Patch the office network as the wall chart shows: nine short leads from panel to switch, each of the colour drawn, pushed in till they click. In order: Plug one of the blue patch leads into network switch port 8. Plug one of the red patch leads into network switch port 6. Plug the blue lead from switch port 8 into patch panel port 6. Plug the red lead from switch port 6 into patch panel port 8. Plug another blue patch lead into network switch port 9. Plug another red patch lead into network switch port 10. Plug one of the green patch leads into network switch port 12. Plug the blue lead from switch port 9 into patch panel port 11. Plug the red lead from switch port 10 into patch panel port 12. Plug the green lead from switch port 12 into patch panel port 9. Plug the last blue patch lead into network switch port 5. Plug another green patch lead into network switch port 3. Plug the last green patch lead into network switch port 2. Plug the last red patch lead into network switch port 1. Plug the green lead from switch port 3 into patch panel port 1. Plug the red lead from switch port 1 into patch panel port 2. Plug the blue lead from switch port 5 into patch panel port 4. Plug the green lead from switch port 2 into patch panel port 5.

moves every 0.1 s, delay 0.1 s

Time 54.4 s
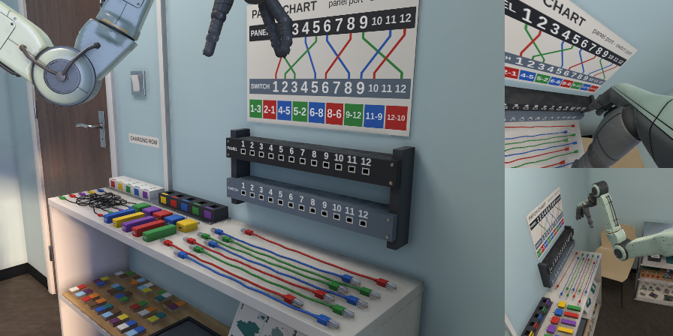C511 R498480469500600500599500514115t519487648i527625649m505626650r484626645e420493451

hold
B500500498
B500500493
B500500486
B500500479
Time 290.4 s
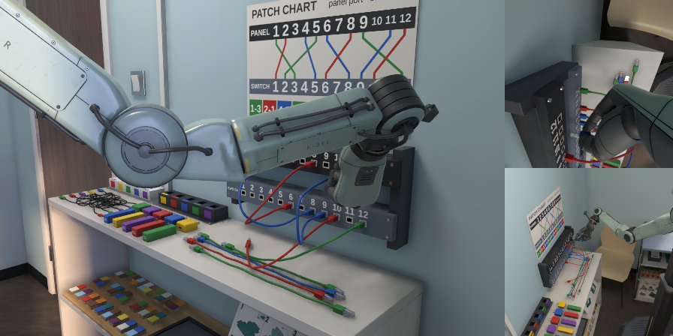C511 R545540464479511597504599489000t520542648i522567650m508554576r486551568e468514396

Rt501507499i501493498r500501499
Rt501504499i500495498m500500501r499500500
R500500500m500499502r500500501
Rr500499502
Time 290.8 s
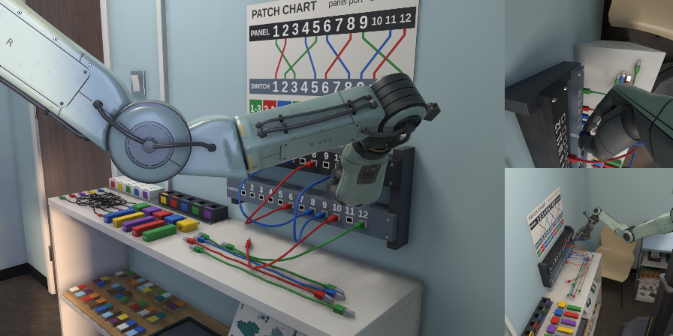C511 R545540464479512597505599489000t520541649i522567650m508554577r486552568e468514396

Ri501495499
R501500500500500501500
R503501502500499504500
R504501503500498506500
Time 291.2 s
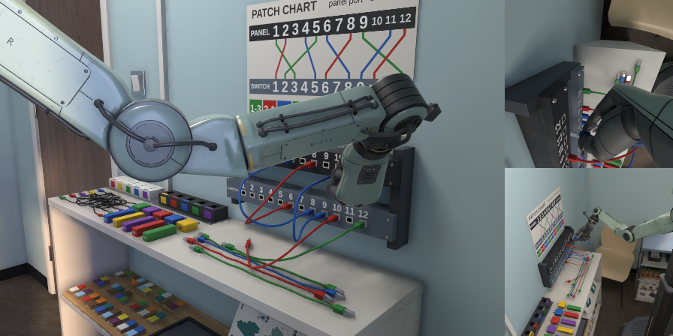C511 R546541464478511597502599489000t520541648i522568650m508553578r486551569e469512396

R505500503500497507500
R504500502500498506500
R502499501500499503500t501506499i501494498m500500501
R500500500t501505499i501495498
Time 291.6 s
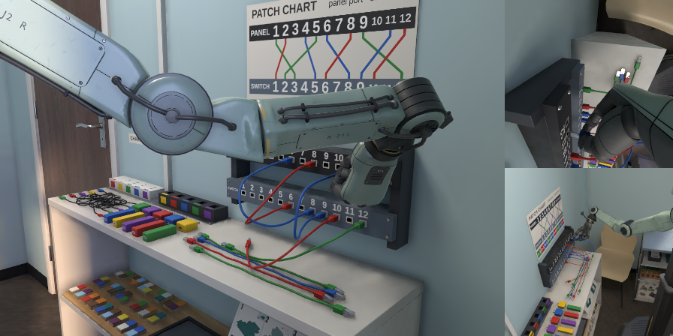C511 R547541465474508596494599490000t520541648i522567650m508553578r486551569e475504397

hold
hold
hold
hold
R500500501
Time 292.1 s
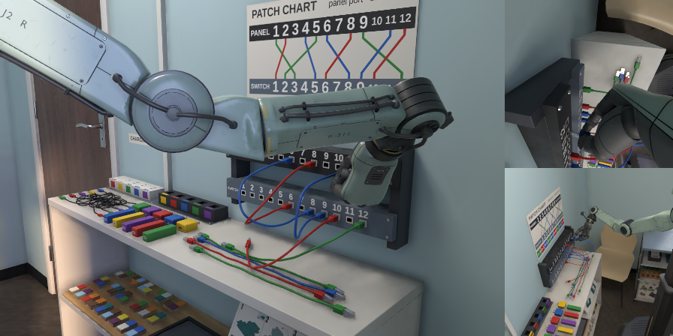C511 R547541465474509596494599489000t521541649i522567650m508553579r486551569e475504397

R501500503
R502500503
R503500502
R502500502
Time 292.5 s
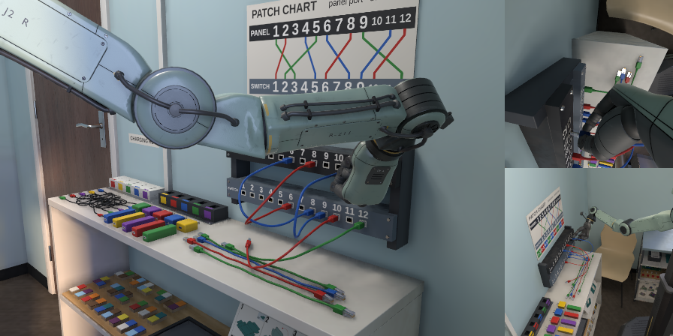C511 R548541466474509596494599490000t521541649i522567650m508553579r486551569e476503398

R502499502
R503499502t501506498i500494498
R503499503t501507498i500493498m500500499
Rt502508498i501492498r500500499
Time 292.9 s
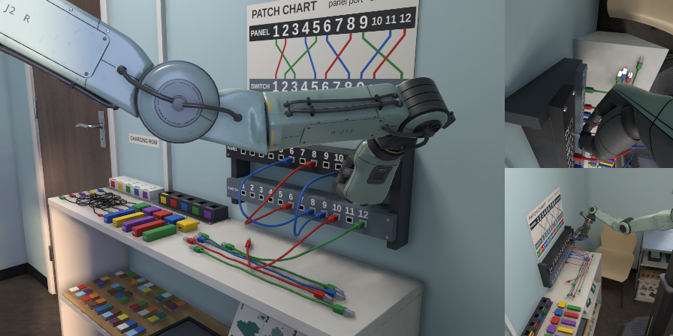C511 R549541467474509596494599490000t519542648i522568650m508553578r486551569e477501398

Rt502509498i501490497m500501498
Rt502505499i501494498
Ri501495498
Rm500499501r500500501
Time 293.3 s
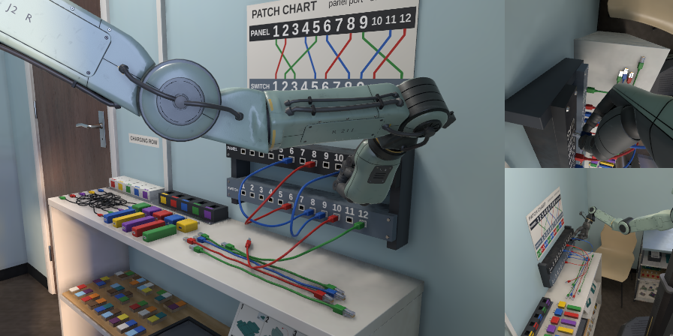C511 R549541467474509596494599490000t520541649i522567650m508554577r486551568e477501399

hold
Rm500499502
hold
R501500501
R502500502
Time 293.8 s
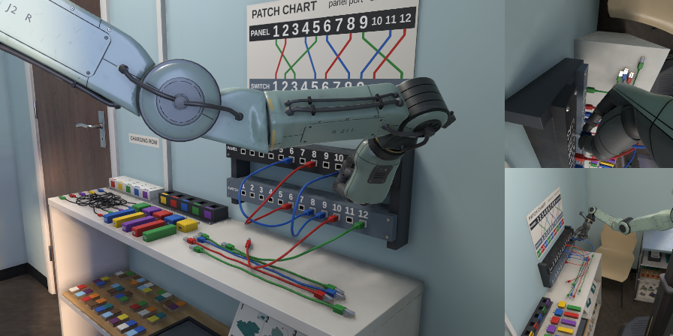C511 R549541467474509596494599490000t520541649i522568650m508553579r486551569e477501399

R503500503
R503500503t503506498i501494498
R502500503t503507498i501492498m500501499r500500499
R502500503t503508498i501491497m500501498
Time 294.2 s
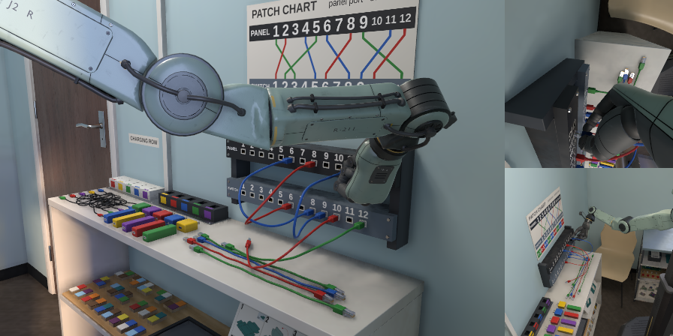C511 R550541468474509596494599490000t519542648i522568650m508553579r486551569e478499399

Rt503509498i502489497
Rt504510497i502488496m500500498r500501499
Rt504511497
hold
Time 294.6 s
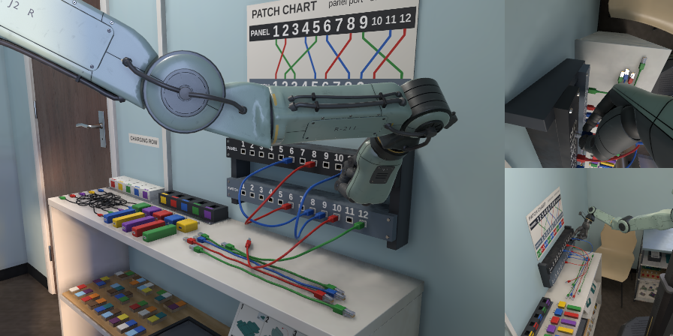C511 R550541468474509596494599489000t519543648i522568650m508554576r486552568e478498399

Rt504514496i502485495
R501499502t505521492i504477490
Rt505523491i504476489
R502499503t505524491i505475489
hold
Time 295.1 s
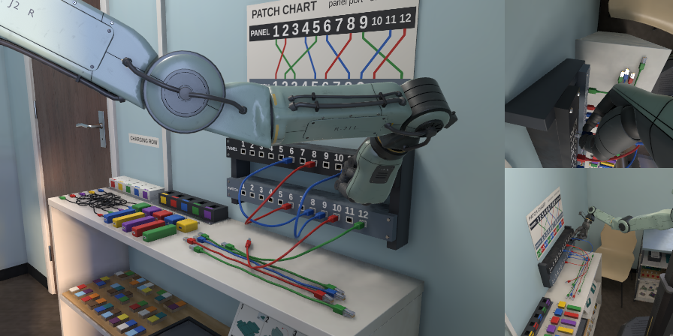C511 R550541468474509596494599489000t521544648i527567650m508554576r486552568e478498399

R503498503i499474488
R502499503i505476490
R502499503
R502499504
